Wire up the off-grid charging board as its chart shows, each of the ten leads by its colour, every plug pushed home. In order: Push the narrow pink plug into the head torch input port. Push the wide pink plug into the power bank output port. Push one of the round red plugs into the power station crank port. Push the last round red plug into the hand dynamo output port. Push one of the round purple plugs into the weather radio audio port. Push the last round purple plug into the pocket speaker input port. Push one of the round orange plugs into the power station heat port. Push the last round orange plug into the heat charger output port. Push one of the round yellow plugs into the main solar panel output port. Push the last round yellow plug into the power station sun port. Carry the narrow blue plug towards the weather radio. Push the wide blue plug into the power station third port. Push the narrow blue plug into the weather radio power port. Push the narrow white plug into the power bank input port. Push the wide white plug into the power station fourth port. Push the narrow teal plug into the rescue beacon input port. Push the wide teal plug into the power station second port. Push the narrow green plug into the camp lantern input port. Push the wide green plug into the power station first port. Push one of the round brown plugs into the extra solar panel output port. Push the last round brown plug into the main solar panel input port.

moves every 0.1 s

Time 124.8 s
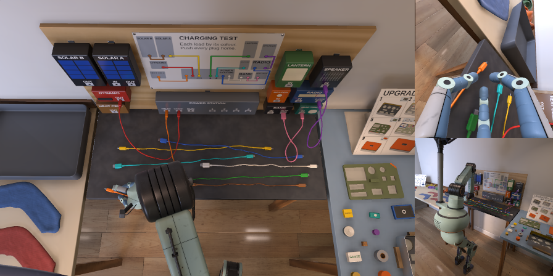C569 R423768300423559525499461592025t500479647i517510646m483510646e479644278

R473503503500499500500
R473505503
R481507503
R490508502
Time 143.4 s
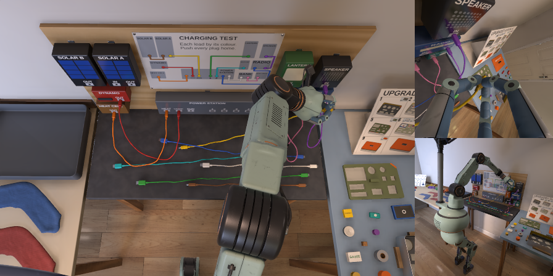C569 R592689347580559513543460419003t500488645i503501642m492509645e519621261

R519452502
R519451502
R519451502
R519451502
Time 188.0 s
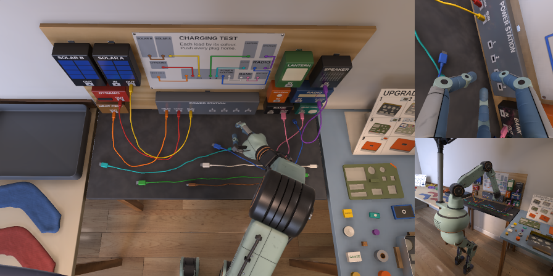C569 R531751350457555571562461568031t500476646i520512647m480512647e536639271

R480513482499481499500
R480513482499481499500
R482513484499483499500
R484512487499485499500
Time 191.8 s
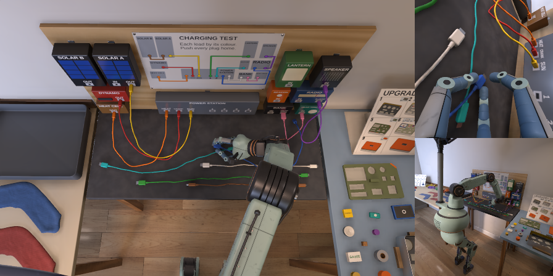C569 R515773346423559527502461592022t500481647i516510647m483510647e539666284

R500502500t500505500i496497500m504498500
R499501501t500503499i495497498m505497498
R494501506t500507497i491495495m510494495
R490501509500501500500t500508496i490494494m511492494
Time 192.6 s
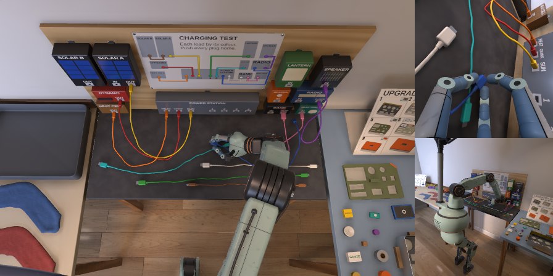C569 R512773349424559527503461592022t500479646i515509646m483510646e537666285

Rt500494500i508504502m493502501
R499501500m497501500
R499503500t500496500
R500504500t500503501i494497500m506497500
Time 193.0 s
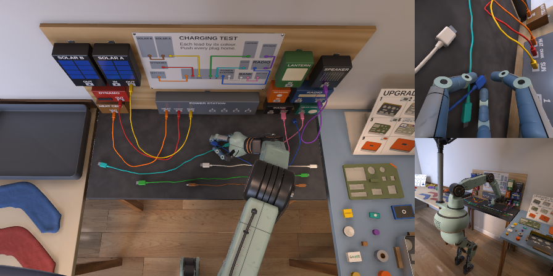C569 R512773349424558527503461592030t500478645i520511647m480512646e537667285

R500504500t500509501i490494500m510494500
Rt500509501
R499504502t500501501i495497500m502498500
R499504502t500502499i496498498m506496497
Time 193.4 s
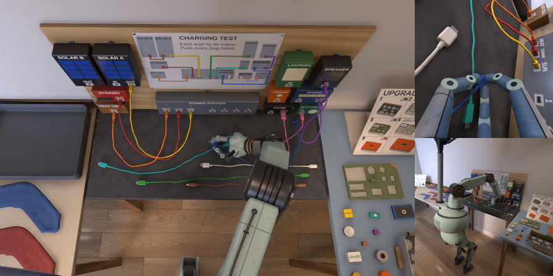C569 R512774348424558527503461592016t500484647i511506647m485511648e537667285

Rt500506497i493496496m510492494
R500504501t500509496i489494493m514490492
Ri491495495
R500503502t500509497m512489493
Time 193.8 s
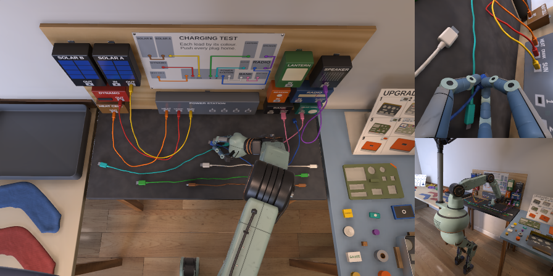C569 R511774348423558527503461592006t500486646i503501642m489511646e537667285

hold
hold
hold
Ri498499499m511490494
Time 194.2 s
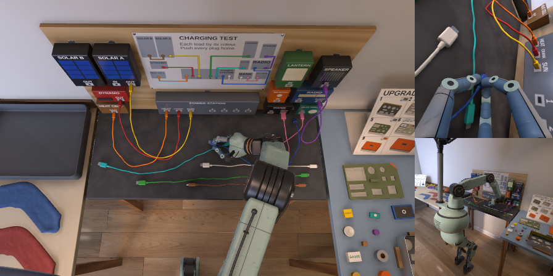C569 R512774348423558527503461592007t500486646i503502642m489512647e537667285

R500502502t500504498i502501501m507492496
Rt500498499i510505503m499497498
R500501502t500494500i515508504m494500499
R500499502t500493501m493500500
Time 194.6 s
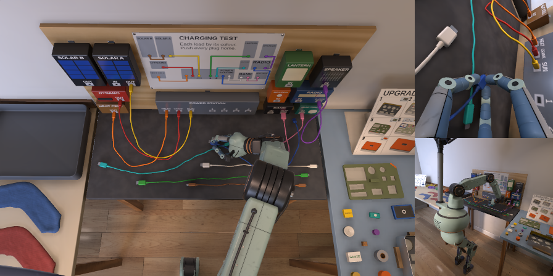C569 R511774349424558527503461592018t500483645i513507645m486513646e537667285

R500496501t500493502i508505502m493499500
R500491500t500494502m496498500
R500487500t500495501m498498500
R500491500t500500499m500499500
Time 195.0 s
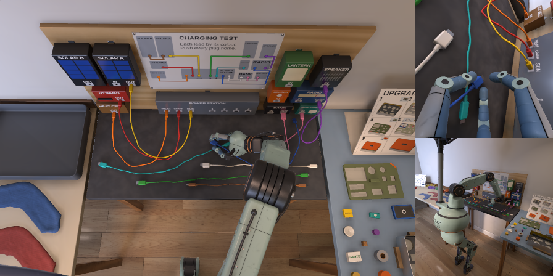C569 R511770349424559528503461592028t500476647i518511646m481511646e536664284

Rt500502499
R500500500t500502500
hold
R500499500t500499500i502501500m499501500
R500493499
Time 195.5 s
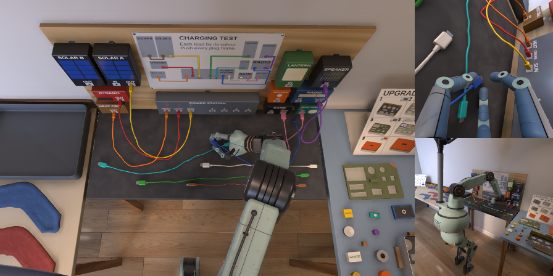C569 R511769349424559527503461592027t500478647i518511647m481511646e536663284

R500487498t500498500
R501485492m499501500
R501488485
R501494487
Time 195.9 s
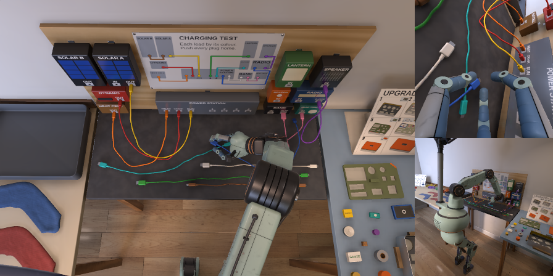C569 R512763345424559528503461592031t500476647i520512647m480512646e536657282

R500499492
R499501496
R499502497
hold
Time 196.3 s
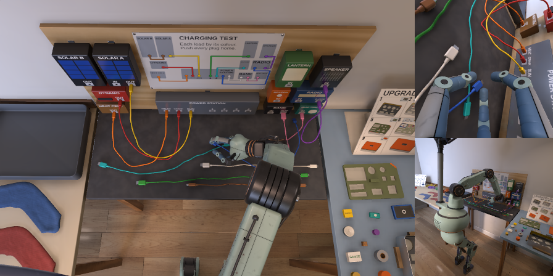C569 R511764343424559528503461592031t500476647i520512647m480512646e536656281

hold
hold
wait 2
R500504504500503500500
R501508508500506500500
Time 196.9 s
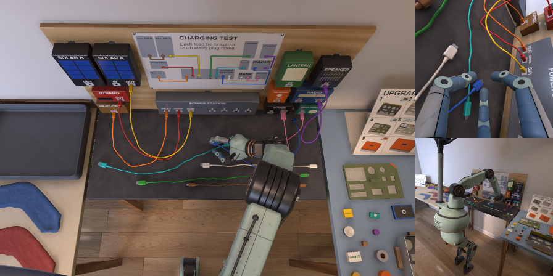C569 R511765344425559530506461592031t500476647i520512647m480512646e536656281

R501509509500507500500
R500509510500507500500
R499510509500507500500
R500511508500506499500
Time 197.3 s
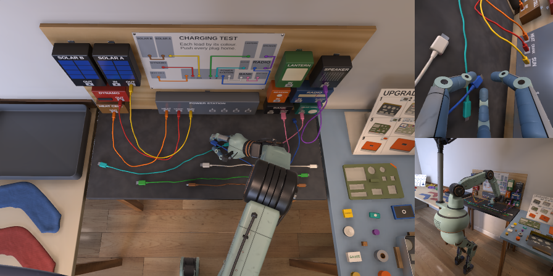C569 R512769348428559537515461591031t500476647i520512647m480512646e536659283

R499510505
R499510503500501500500t500505500i496498500m504498500
R499508501
R500505500t500505500i496497500m504498500
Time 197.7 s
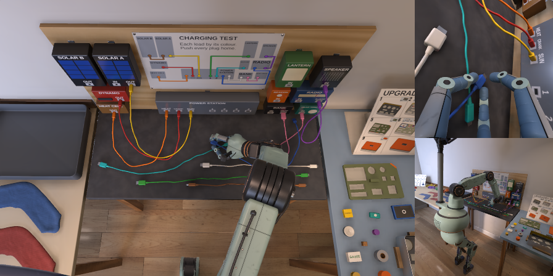C569 R511773349429559538516461591024t500481647i517510647m482510647e535662284

R500502500t500505500i496497500m504498500
R499501501t500501500i499499500m501499500
R495500507500501500500t500505498i494497497m506496497
R492500511t500505497i493496496m507495496
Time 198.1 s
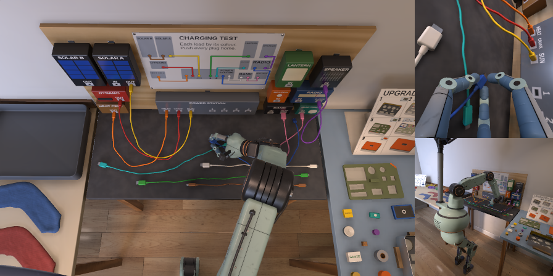C569 R510773351429559539517461590017t500483646i513507645m485510646e535663284

R494499508t500503498i497498498m504497497
R497498503t500497500i505503501m498500500
Rt500493501i510506503m494501501
Rm494502501
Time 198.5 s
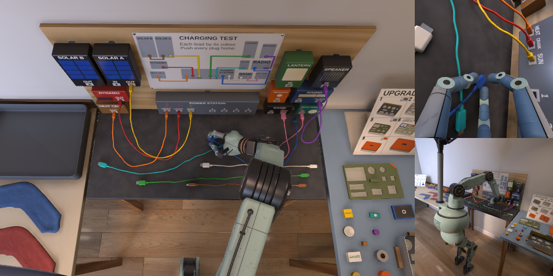C569 R509773353429559539517461591024t500479647i516509646m482510646e534663285

hold
R500501500
R500503500
R500503500t500507500i495497500m505497500
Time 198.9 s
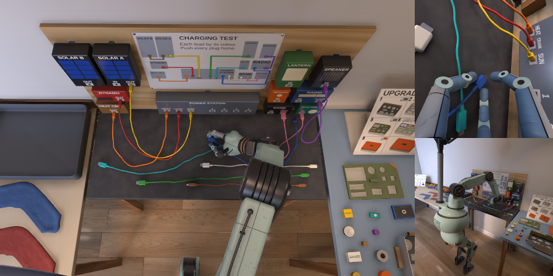C569 R509773353429559539517461591030t500477647i519511647m480512646e534664285

R500503500t500504500i498499500m502498500
R500503500t500505498i494496497m506496497
R500503500t500507496i489494495m510493495
R500503500t500508497i489493495m511493495
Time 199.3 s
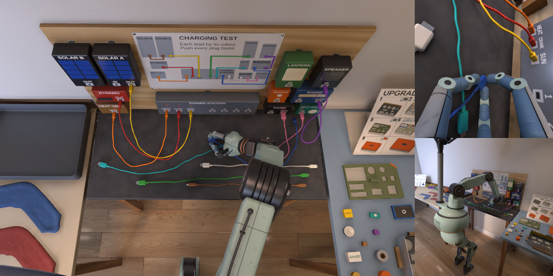C569 R509774353429559539517461591014t500484645i511506643m486510645e534664285

Ri492496497m509493496
Rm507492496
Rt500505498
R500502501m505490496
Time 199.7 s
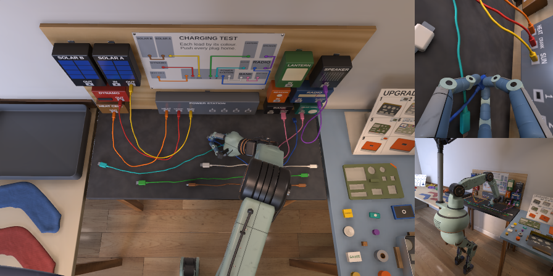C569 R509774353429559539517461591010t500485645i505503641m487511645e534664285

hold
hold
hold
R500491501t500509496i496497497m511487493
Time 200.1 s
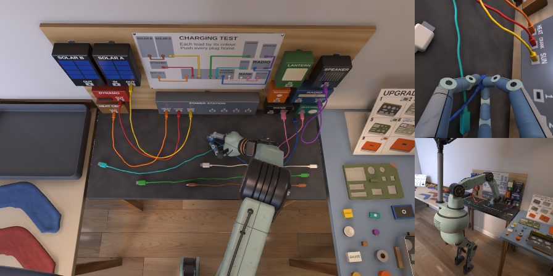C569 R509774353429559539517461591009t500485645i505503641m487511645e534665285

R500480500t500511495i493496496m513486491
R501470494t500511496i495497498m511487493
R503466488t500509497i500500501m507488495
R504460482501499500500t500509496m509487494
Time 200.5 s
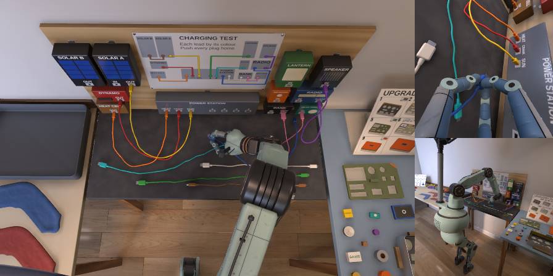C569 R510761349429559539517461590007t500485646i502502640m487511646e533654281

R503456478t500511494i498499498m511486492
R501454477t500512494i496497497m513485491
R498453478500500500500t500513493i495497496m513484490
R496453480499501500500
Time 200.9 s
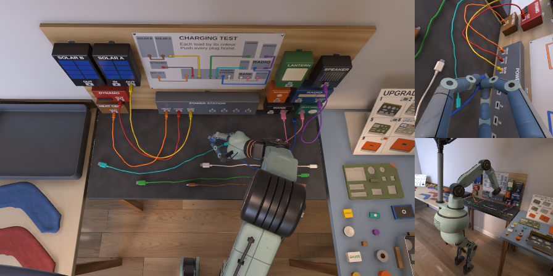C569 R509741340430559540518460590006t500485646i502501640m487510646e531636271

R494452481499502500500i496498497
R494452481500502500500
R494452480500502500500
R493453481500502501500m513483490
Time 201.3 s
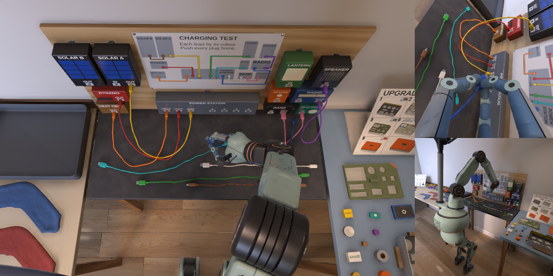C569 R507720331432559543521460589006t500485646i502501639m487510646e524619256

R491452481500502501500
R488454481499502501500
R485453481499503500500
R481456482500503500500
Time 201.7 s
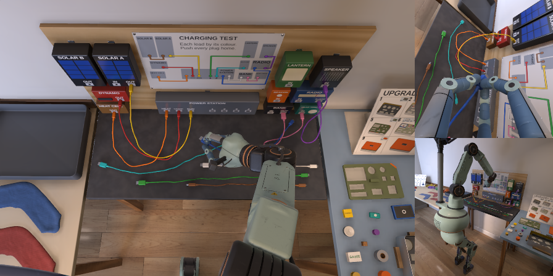C569 R501699323434559546526460588006t500485646i501501639m487510646e516606238

R477456481500503500500t500511494i499500500m510483491
R475458482500503501500t500509495i502502502m507485493
R474459483500504501500
R475462484500504500500i501500501m508487494
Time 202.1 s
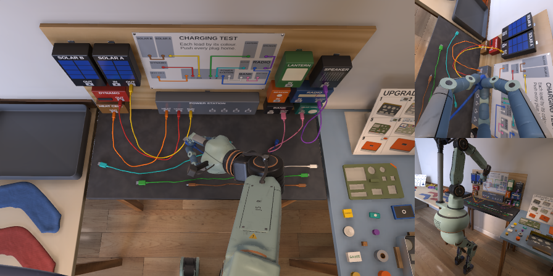C569 R490681316437559550531460586008t500484646i503502641m486509646e506599217

R477465484500503500500t500506497i504502502m504492496
R481471487500502501500i504502502
R487480491500502501500
R493489496t500506498
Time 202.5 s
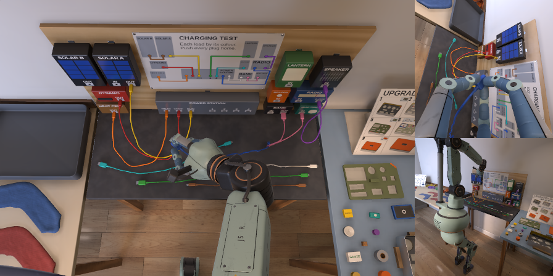C569 R483670311438559553535460585011t500484645i506504642m485509646e502598202

R497496499
hold
hold
hold
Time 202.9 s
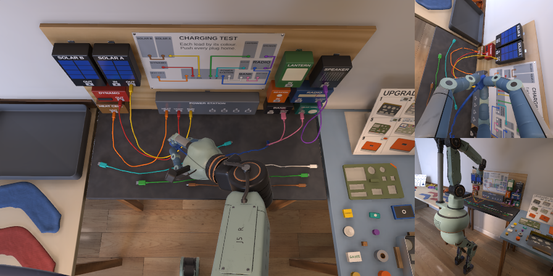C569 R483670311438559552534460585012t500484646i507504642m485509646e502598201

hold
hold
hold
hold
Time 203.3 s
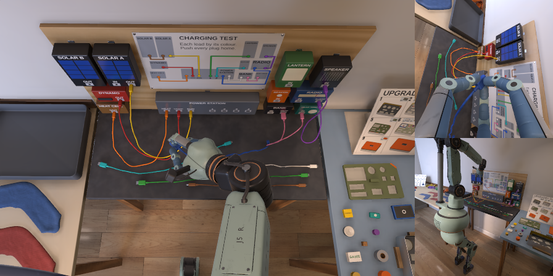C569 R483670311438559552534460585012t500484646i507504643m485509646e502598201

hold
hold
hold
R498500499
R496501499
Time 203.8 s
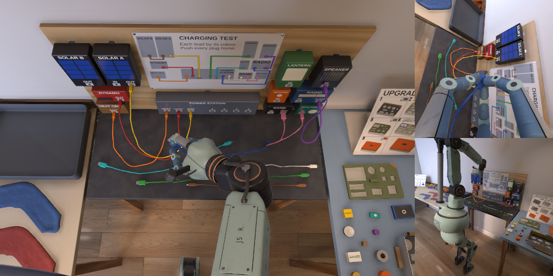C569 R482670311438559552534460585012t500484646i507504642m485509646e502598200

R495502499
R495502498
R495501498
R495501498
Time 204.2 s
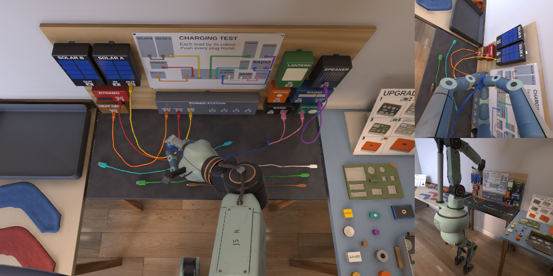C569 R481671310438559552534460585012t500484646i507504643m485509646e502598200

R495501498
R495501499
R495501499
R494502498
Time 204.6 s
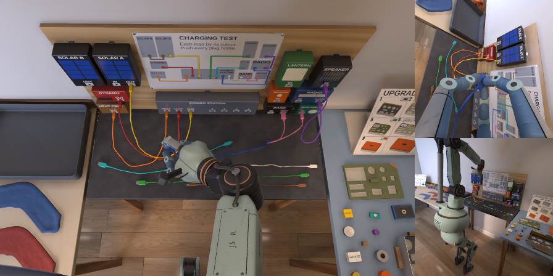C569 R478671309438559552534460585012t500484646i507504643m485509646e503598199

R494502498
R495501498
R495501498
R495501498
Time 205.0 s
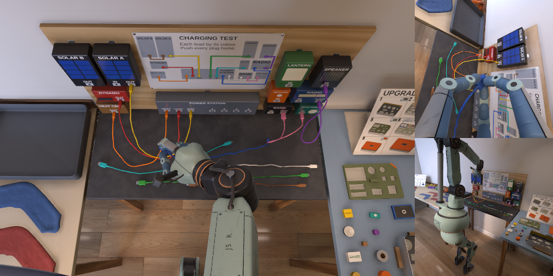C569 R476672308438559552534460585012t500484646i507504643m485509646e503598198

R494501498
R495501499
R495502499
R495502498
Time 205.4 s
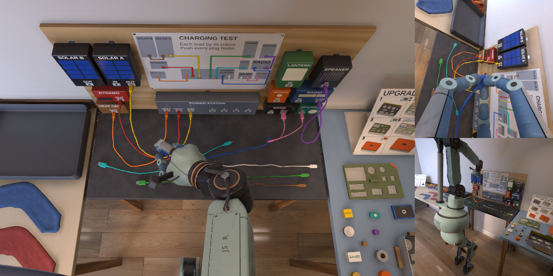C569 R474672308438559553534460585012t500484646i507504643m485509646e504598197

R494501498
R494501498
R495501498
R495501498
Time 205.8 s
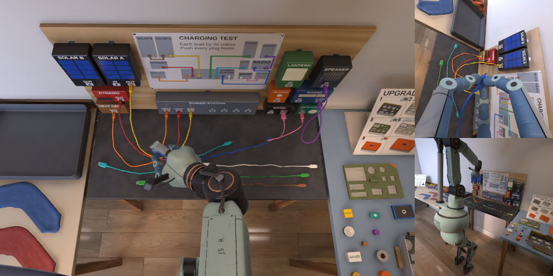C569 R471673307438559552534460585012t500484646i507504643m485509646e504598196

R495501498
R495502499
R495502499
R494501498
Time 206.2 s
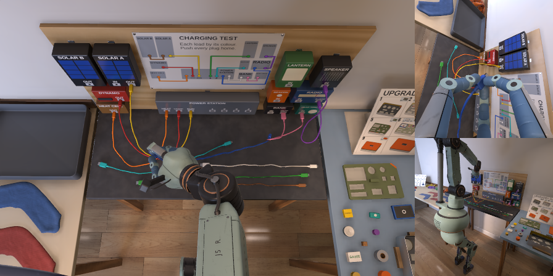C569 R469674307438559553534460585012t500484646i507504643m485509646e505598196

R494501498
R495502498
R495502498
R494501498
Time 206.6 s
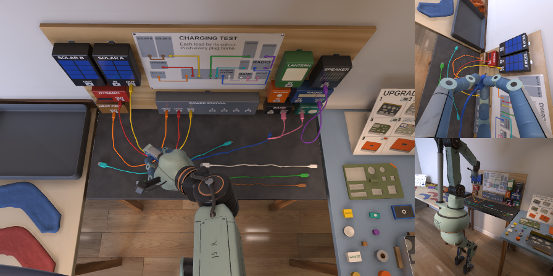C569 R467674306438559552534460585012t500484646i507504643m485509646e505598195

R495501498
R495501498
R494501499
R494501499
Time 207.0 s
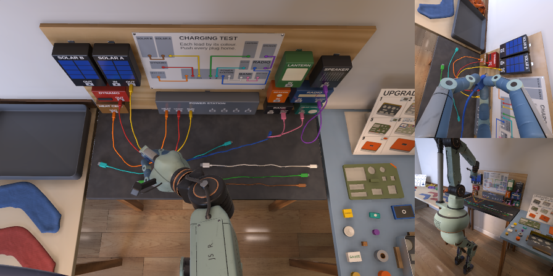C569 R464675305438559552534460585012t500484646i507504643m485509646e506598195

R495502498
R495501498
R495501498
R495502498
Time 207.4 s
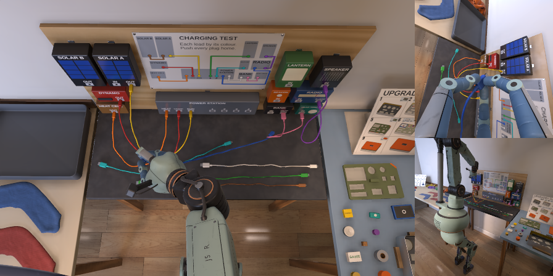C569 R462675304438559552534460585012t500484646i507504643m485509646e507598195

R495502498
R495501498
R494501498
R494501499
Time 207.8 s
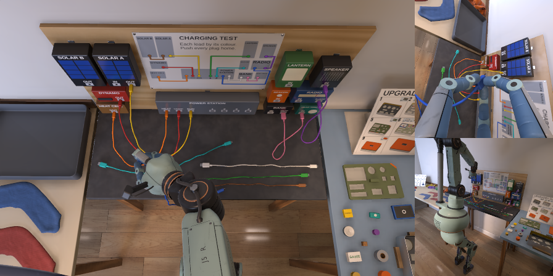C569 R459676303438559552534460585012t500484646i507504643m485509646e507598195

R495501499
R495501498m506493497
R495501498
R495502498
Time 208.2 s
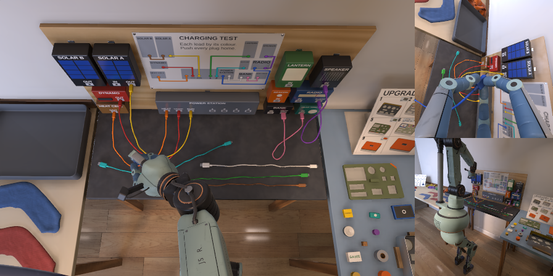C569 R457677303438559553534460585012t500484646i507504643m485509646e508598195

R495502498
R495501499
R497501499
hold
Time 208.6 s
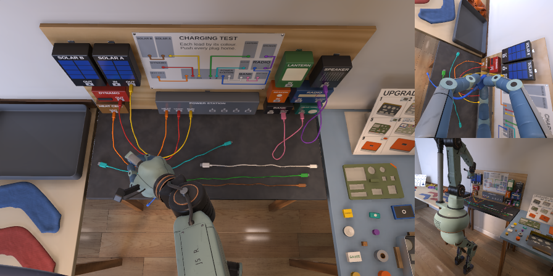C569 R455677302438559553534460585012t500484646i507504643m485509646e509598195

R500500500
hold
hold
hold
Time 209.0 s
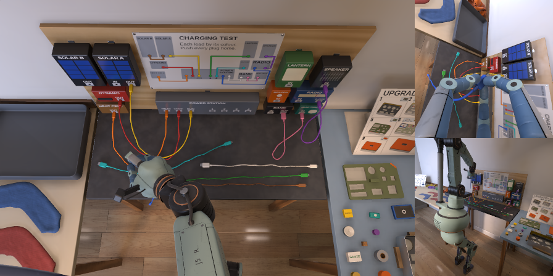C569 R455677302438559553534460585012t500484646i507504643m485509646e509598195

hold
hold
hold
Rt500505498m507493496
